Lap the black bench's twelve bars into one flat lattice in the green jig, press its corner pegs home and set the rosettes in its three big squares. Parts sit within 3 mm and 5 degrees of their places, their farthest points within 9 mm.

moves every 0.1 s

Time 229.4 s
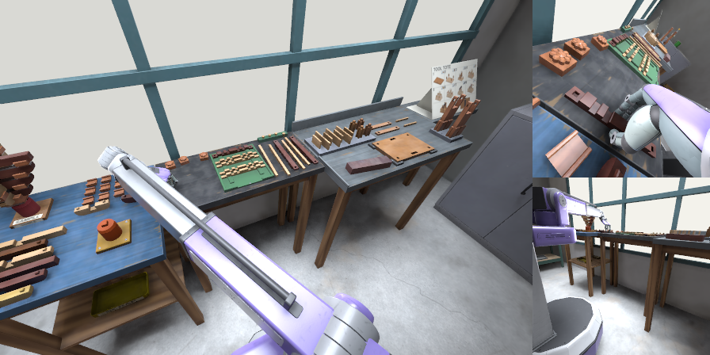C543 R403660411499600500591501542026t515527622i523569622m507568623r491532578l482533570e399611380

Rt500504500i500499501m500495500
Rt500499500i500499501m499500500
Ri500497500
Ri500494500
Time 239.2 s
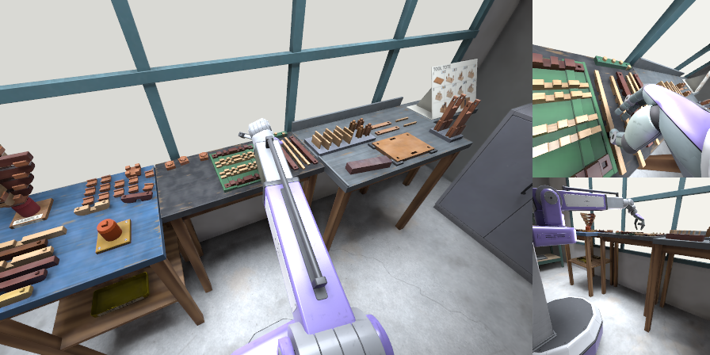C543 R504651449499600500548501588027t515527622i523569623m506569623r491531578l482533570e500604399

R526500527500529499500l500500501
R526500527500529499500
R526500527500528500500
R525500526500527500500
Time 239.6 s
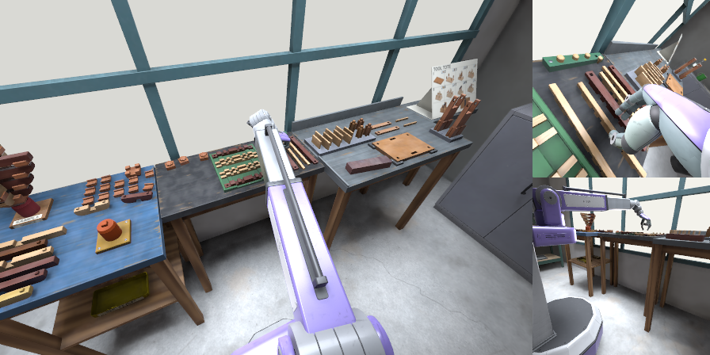C543 R519649462499600500578501562028t515526622i523570623m506569623r491531578l482532570e505601417

R522501523500524499500
R516504517500518499500
R511506510500512499500
R506504504
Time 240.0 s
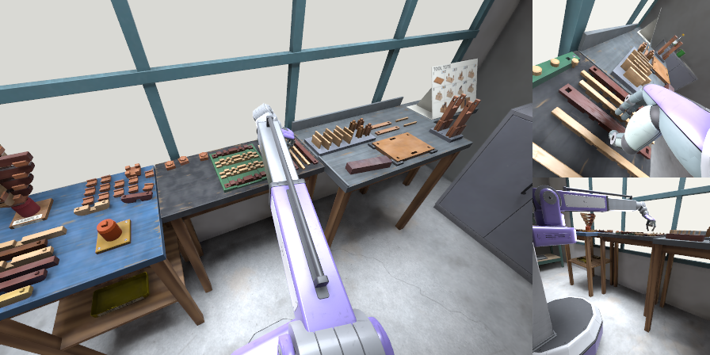C543 R525650469500600500591500541028t515526622i523570623m506569623r491531578l482532570e506603430

R503501501500502500500
hold
hold
hold
R501503500
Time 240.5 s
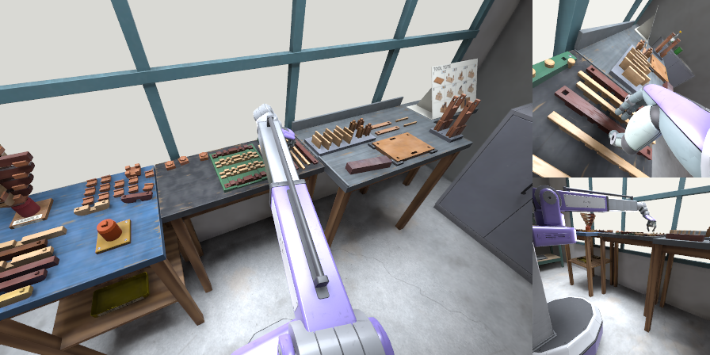C543 R527651470500600500593500537028t515526622i523570623m506569623r491531578l482532570e507603431

R502508500
R502513501
R501515500
R500513500
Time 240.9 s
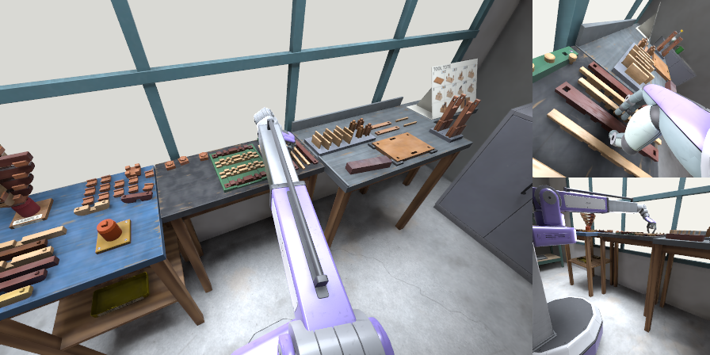C543 R527656471500600500593500538028t515526622i523570623m506569623r491531578l482532570e507608432

R500510499
R500505499
hold
hold
Rt500504500i500499500m500496500
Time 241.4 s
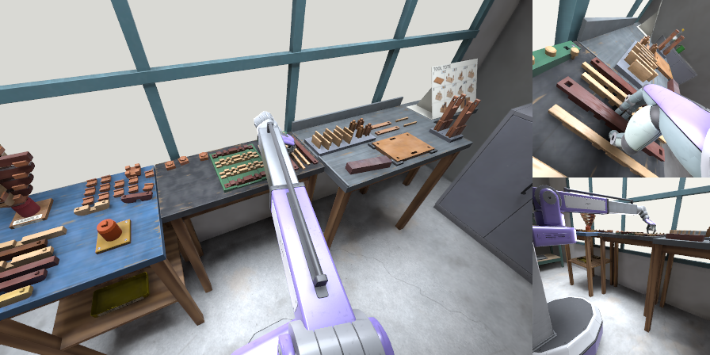C543 R527659470500600500593500538028t515526622i523570623m506569623r491531578l482532570e507610432

Rt500505500i500497500m500494500
Rt500505500
Rt500505500i500497500m500494499
Rt500499500i500497500m500499499
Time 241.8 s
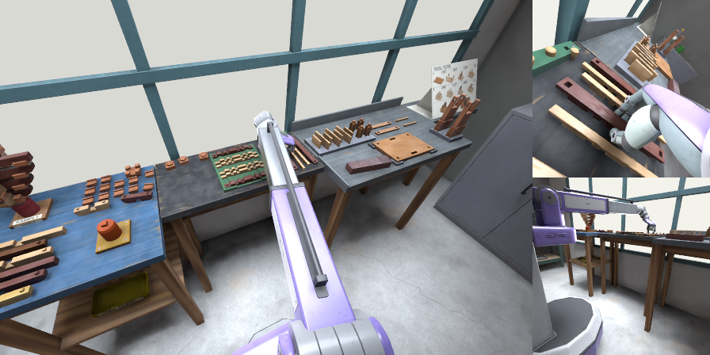C543 R527659470500600500593500538021t515530622i523567623m506565623r491531578l482532570e507610432

hold
Ri500497500
Ri500497500
Ri500496500
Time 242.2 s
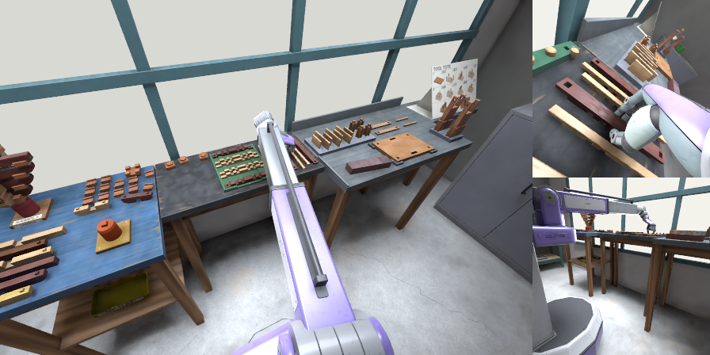C543 R527659470500600500593500538021t515528622i524564623m506565623r491531578l482532570e507610432

Rt501505499i500500499m500499500r500500499
Rt501511497i500498499m500497499r500499497l501500498
Rt502515496i499496499m500494498r500499496l502499496
Rt501512496r500499496
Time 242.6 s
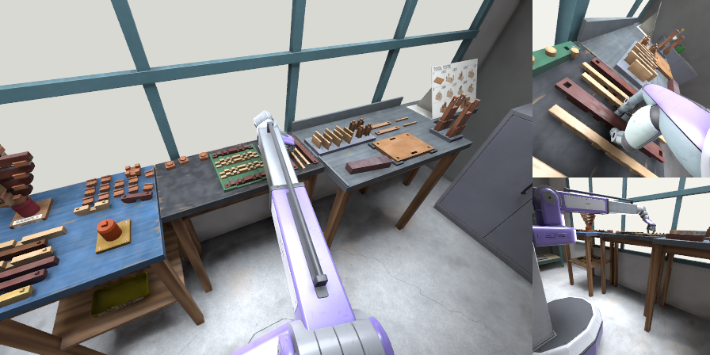C543 R527659470500600500593500538019t515530622i524564623m506564623r491531577l482532569e507610432

Ri499493499m499493498r500499496l502499496
Rr500499496l501499496
Rr500499496l501499496
Rt501512497m500494498r500499496l501499496
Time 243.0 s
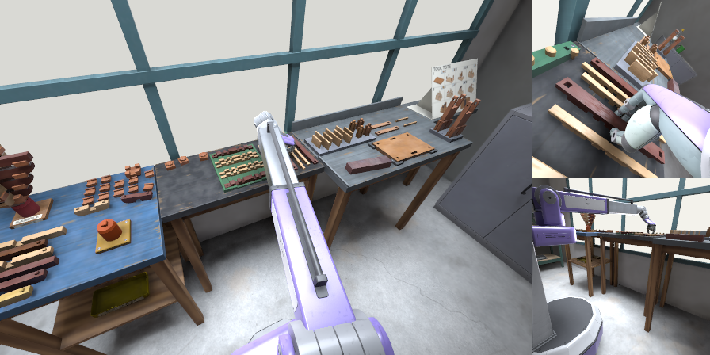C543 R527659470500600500593500538018t515530622i524563623m506563623r492529572l483531563e507610432

R500497499i499495499r500499496l501500496
R500487499
R498476498t501513496r500499496l500500498
R482472492
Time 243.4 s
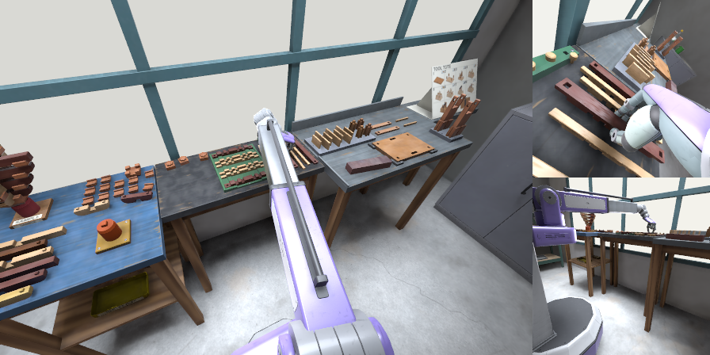C543 R526655470500600500593500538018t515530622i523563623m506563623r492528569l484530559e507606432

R464477485500499501500r500500496l500501498
R449486479
R443494476500499502500
R440498476499499502500r500500497
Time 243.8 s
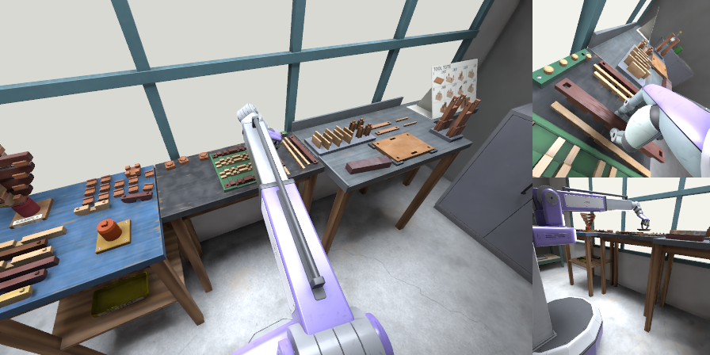C543 R508649463499600500592501539018t514530622i523563623m506563623r492528566l483531556e491601425

R441499476499499502500
R441499476
R441499476499499502500
R441499476499498502500
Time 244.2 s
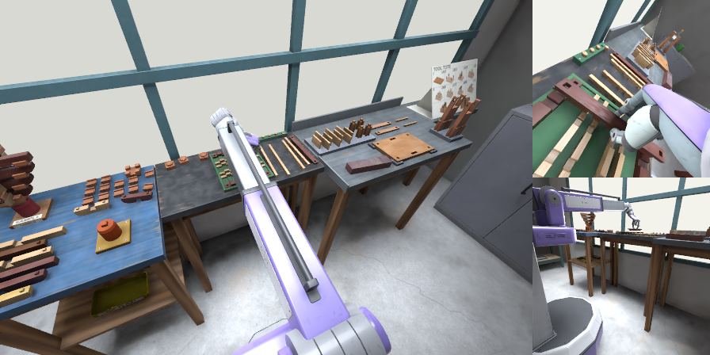C543 R483649453497600499592503540018t514530622i523563623m506563623r492528565l483531556e471600416

R442499476
R444500477499499502500
R450501480
R462503485499499502500
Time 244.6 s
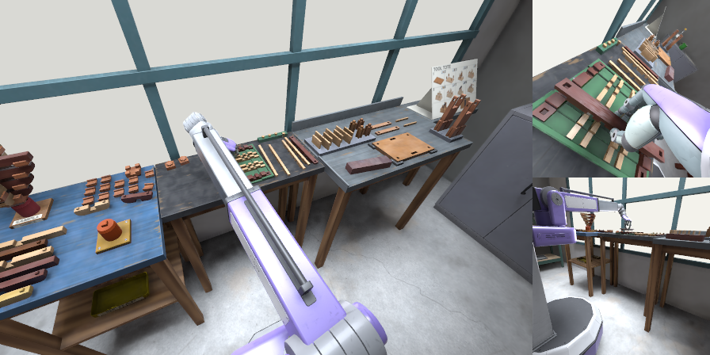C543 R463649445495600498591505541018t514530622i523563623m506563623r492528565l483531556e452600409

R475505489
R489503494
hold
hold
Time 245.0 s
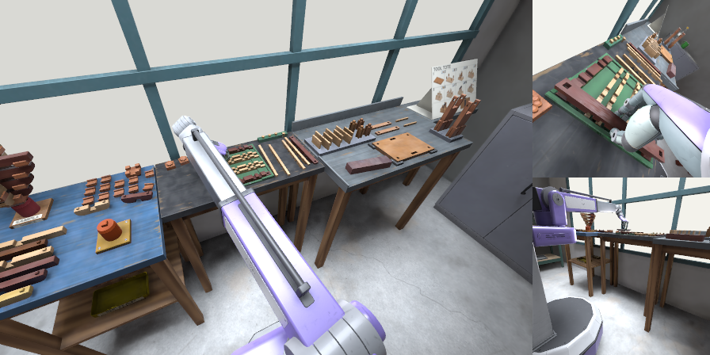C543 R453651441494600498591506542018t514530622i523563623m506563623r492528565l483531556e446601406

hold
R501499500
R501499500
R502501501500501501500
R502503501499502501500
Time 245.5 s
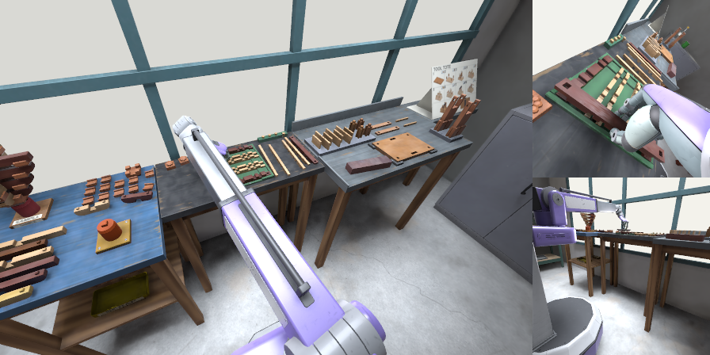C543 R453651441494600497591506542018t514530622i523563623m506563623r492528565l483531556e447602407

R502505501
R501505500
R501505499
R501504499
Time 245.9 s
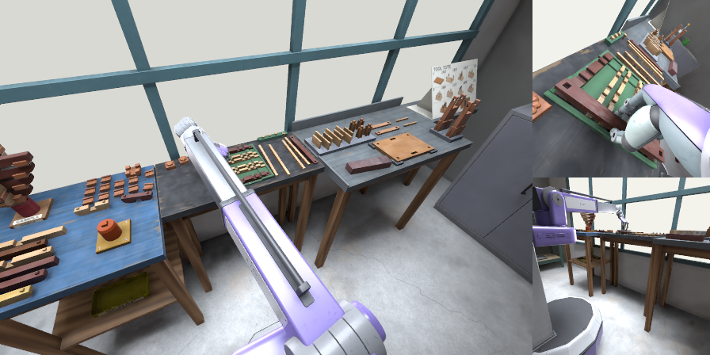C543 R453653442493600497591507540018t514530622i523563623m506563623r492528565l483531556e447604408

R501503499
R502502499
R503501500
R503500501
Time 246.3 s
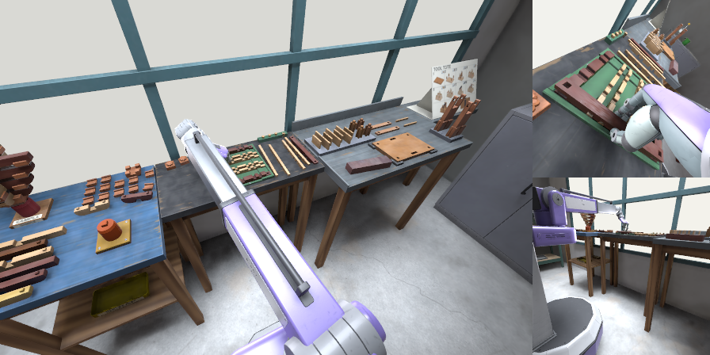C543 R454655442493600497591507540018t514530622i523563623m506563623r492528565l483531556e447605408

R502501500502500498500
R501501499503500495500
R500502499503500494500
R499502499502500495500
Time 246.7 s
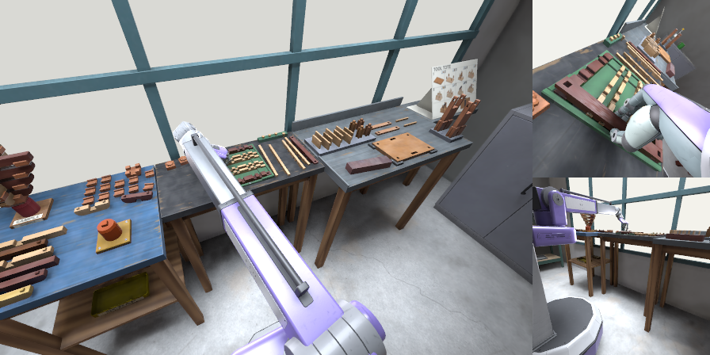C543 R449658441499600500592501540018t514530622i523563623m506563623r492528565l483531556e440609406

hold
hold
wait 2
Rt502509497i500497499m500496498
Rt500503499i500499499m500499499r500500499
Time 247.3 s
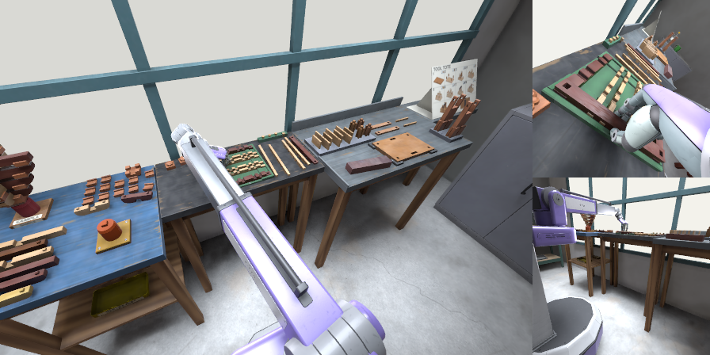C543 R454656442501600501592499540018t514530622i523563623m506563623r492528565l483531556e444608406

Rt500499500i500499500m499500500r500499500
Ri499500500m500501500r499500500
Rt500499500r500500499
Rt500498500i500501500m500501500r500500499
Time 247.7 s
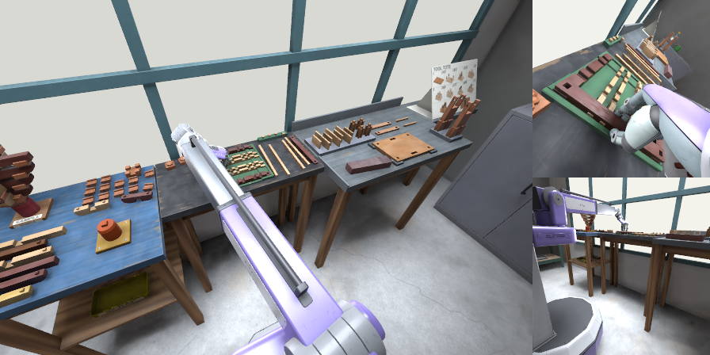C543 R454656442501600500592499540021t514529622i523565623m506565623r492528565l483531556e444608406

Rt500496500i500503500m500502500
Rt500494500i500507500m500504500r500500503l500499504
Rt501497500i500506500r500501506l499500505
Rt501499500i501502500r500501506l499500510
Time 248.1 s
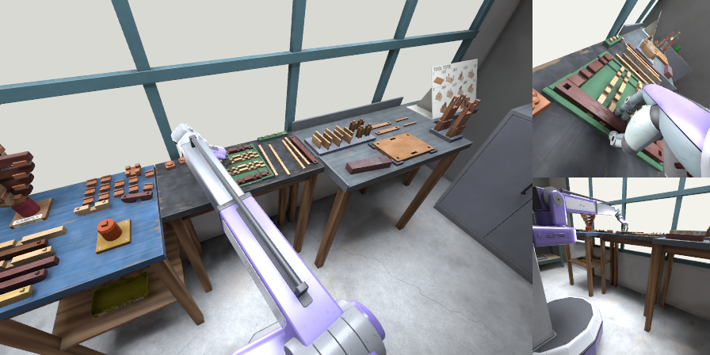C543 R454657442501600500592499540030t514524622i523570623m506569623r492528568l483531559e444608406

Rr499503507l500500506
Rt500501500r499501504l500501504
Rr500501503l500501502
Rr500501503l500501502
Rr500501503l500501502
Rl500501505
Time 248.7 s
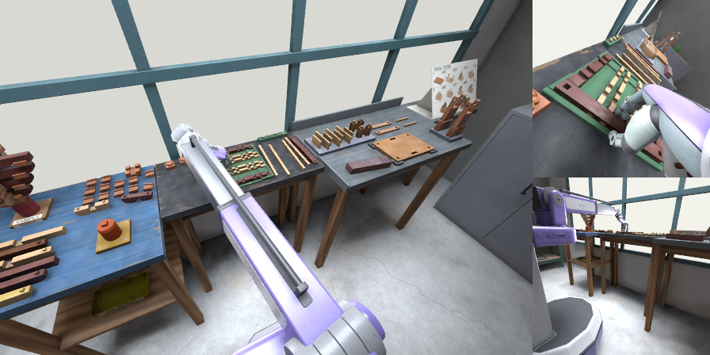C543 R454657442501600501592499540029t515525622i524570623m506569623r492531576l482532567e443608406

hold
hold
R502499499
hold
hold
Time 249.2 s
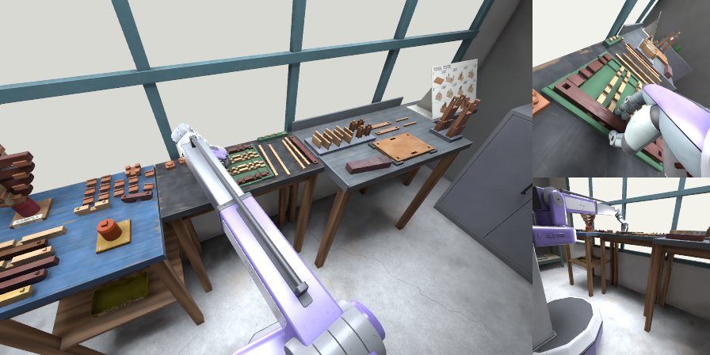C543 R454657442501600500592499540029t515525622i524570623m506569623r491531578l482532570e444608406

R501499500
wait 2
R501490499
R504481500
R519478507
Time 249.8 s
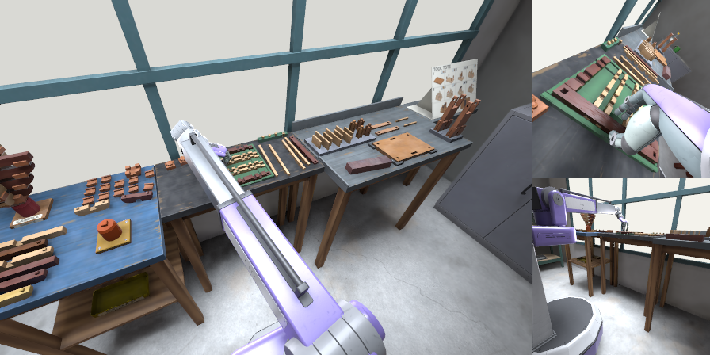C543 R455652442501600501591499540029t515525622i524570623m506569623r491531578l482532570e444605406

R537482514t500501500
R551490519
R558495522
R561498523
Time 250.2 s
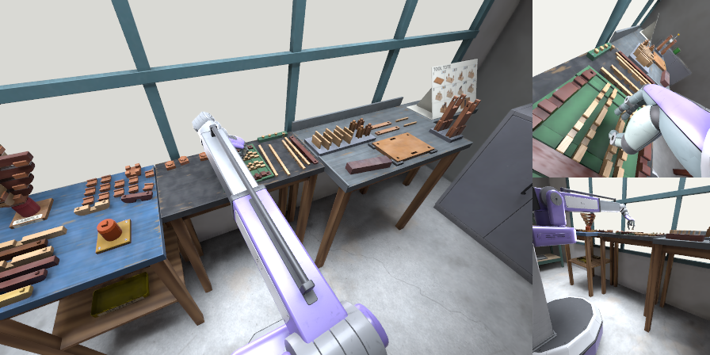C543 R475649451501600500592499540029t515526622i524570623m506569623r491531578l482532570e460601412

R561499523
R561499523
R561498523
R560498523
